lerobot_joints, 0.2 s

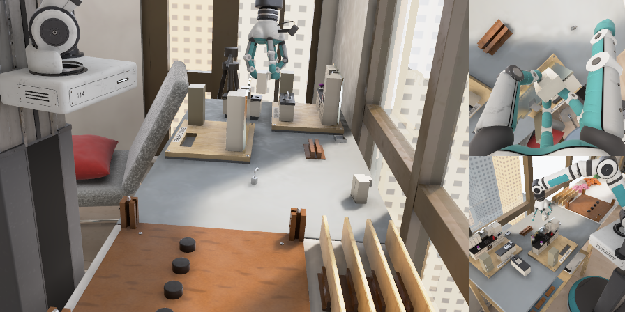R joints -41 31 88 -15 69 -144, 523 318 236, 7 -27 -96, -98 -20 -1, 39, tips 0 -28 146, 102 -34 138, 16 22 147, -16 22 146, -95 -31 143. Torso joints 762. Base. Camera 927 -975 518, -33 87 -37, 93 36 4
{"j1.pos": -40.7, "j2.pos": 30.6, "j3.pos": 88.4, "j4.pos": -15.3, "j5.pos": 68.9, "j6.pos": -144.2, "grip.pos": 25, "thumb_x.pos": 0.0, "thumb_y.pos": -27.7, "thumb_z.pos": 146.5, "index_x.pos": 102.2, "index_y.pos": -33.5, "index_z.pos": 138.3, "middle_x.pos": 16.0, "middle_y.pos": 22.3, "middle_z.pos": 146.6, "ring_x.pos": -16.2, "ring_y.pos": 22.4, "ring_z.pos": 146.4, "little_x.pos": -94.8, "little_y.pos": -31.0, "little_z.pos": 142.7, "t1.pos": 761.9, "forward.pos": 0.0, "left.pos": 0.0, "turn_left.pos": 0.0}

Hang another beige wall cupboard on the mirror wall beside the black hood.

{"j1.pos": -45.7, "j2.pos": 28.7, "j3.pos": 87.9, "j4.pos": -15.1, "j5.pos": 71.7, "j6.pos": -141.3, "grip.pos": 15, "thumb_x.pos": 0.0, "thumb_y.pos": -21.4, "thumb_z.pos": 144.6, "index_x.pos": 102.3, "index_y.pos": -33.7, "index_z.pos": 138.4, "middle_x.pos": 13.3, "middle_y.pos": 17.6, "middle_z.pos": 144.8, "ring_x.pos": -13.6, "ring_y.pos": 17.8, "ring_z.pos": 144.6, "little_x.pos": -94.7, "little_y.pos": -30.9, "little_z.pos": 142.8, "t1.pos": 761.8, "forward.pos": 0.3, "left.pos": -0.1, "turn_left.pos": 0.0}
